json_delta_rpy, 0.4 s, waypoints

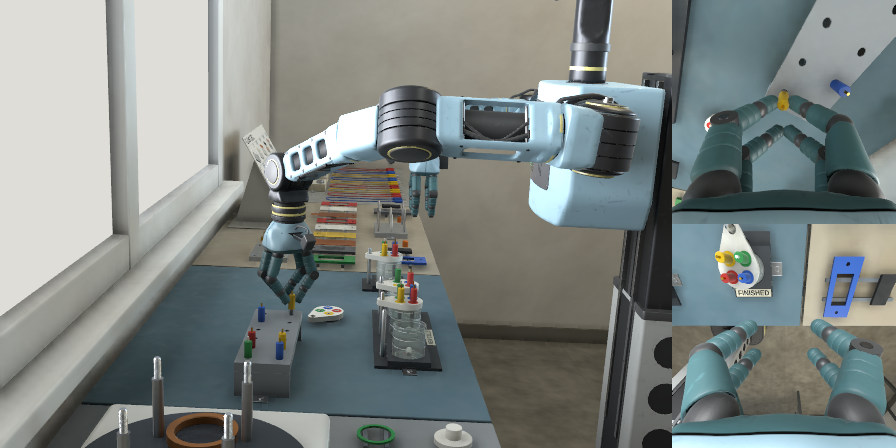R 320 -356 971, 0 0 -100, 9 -100 0, 55, tips 18 -35 131, 19 35 131, -19 36 131, -19 -35 131. L 551 81 889, 0 0 -100, 82 57 0, 8, tips 19 11 131, 19 -13 131, -19 -7 129, -19 7 129. Base. Camera 325 1374 1313, 11 -97 -22, -99 -12 3

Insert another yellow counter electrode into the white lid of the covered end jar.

{"right": {"position": {"x": -0.3, "y": -0.1, "z": 0.1}, "index": {"index_x": 0.0, "index_y": 0.3, "index_z": 0.0}, "middle": {"middle_x": 0.0, "middle_y": 0.3, "middle_z": 0.0}, "ring": {"ring_x": 0.0, "ring_y": -0.3, "ring_z": 0.0}}, "left": {"position": {"x": -26.6, "y": -19.2, "z": 82.0}, "rotation": {"roll": 0.0, "pitch": -0.2, "yaw": -10.9}, "grip": 0.00, "thumb": {"thumb_x": 0.0, "thumb_y": -5.4, "thumb_z": -1.6}, "index": {"index_x": 0.0, "index_y": 8.0, "index_z": -2.7}, "middle": {"middle_x": 0.0, "middle_y": 2.8, "middle_z": -0.7}, "ring": {"ring_x": 0.0, "ring_y": -2.7, "ring_z": -0.8}}}
